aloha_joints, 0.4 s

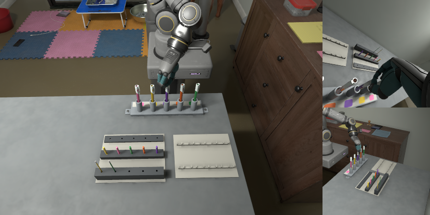R joints -72 -32 -50 142 -77 63 103, 386 -20 139, 9 -8 -99, 77 -63 12, 0, tips 15 31 91, 16 43 92, 6 36 59. Torso joints 527. Base. Camera 839 -30 602, -62 -1 -79, 0 100 -2
[-1.256, -0.552, -0.879, 2.484, -1.344, 1.107, 1.799, 0.00, 0.015, 0.031, 0.091, 0.016, 0.043, 0.092, 0.006, 0.036, 0.059, 0.527, 0.000, 0.000, 0.000]

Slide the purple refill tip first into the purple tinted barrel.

[-1.256, -0.553, -0.879, 2.484, -1.344, 1.107, 1.798, 0.04, 0.015, 0.025, 0.091, 0.015, 0.050, 0.092, 0.005, 0.036, 0.060, 0.527, 0.000, 0.000, 0.000]
